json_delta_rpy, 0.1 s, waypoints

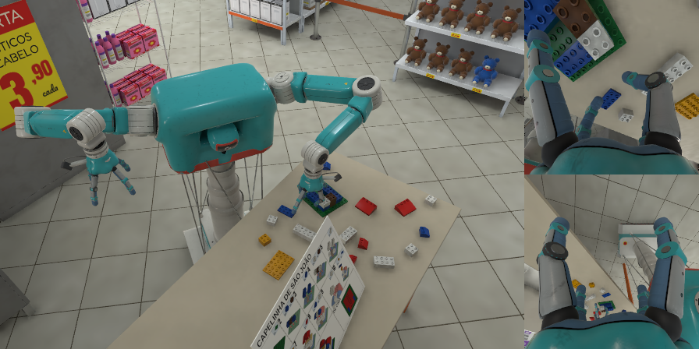R 327 -393 326, 0 0 -100, -70 71 0, 126, tips 0 -73 123, 72 0 123, 0 72 123, -72 0 123. L 405 219 72, 2 -4 -100, 92 40 0, 42, tips 0 28 123, 89 0 114, 0 -27 123, -87 0 116. Base. Camera 1241 -261 1137, -67 24 -70, 37 93 -3

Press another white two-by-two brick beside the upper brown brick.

{"right": {"position": {"x": 0.6, "y": -0.5, "z": 0.2}, "rotation": {"roll": -0.2, "pitch": -0.2, "yaw": 0.5}, "middle": {"middle_x": 0.0, "middle_y": -0.1, "middle_z": 0.0}, "ring": {"ring_x": 0.1, "ring_y": 0.0, "ring_z": 0.0}}, "left": {"position": {"x": -12.7, "y": -113.3, "z": 0.0}, "rotation": {"roll": -5.6, "pitch": -2.6, "yaw": 18.6}, "grip": 0.34, "thumb": {"thumb_x": 0.0, "thumb_y": 0.8, "thumb_z": 0.2}, "index": {"index_x": 5.5, "index_y": 0.0, "index_z": -4.5}, "middle": {"middle_x": 0.0, "middle_y": -0.5, "middle_z": 0.0}, "ring": {"ring_x": -8.4, "ring_y": 0.0, "ring_z": -7.3}}, "base": {"forward": 0.4, "left": 0.1, "turn_left": -0.1}}
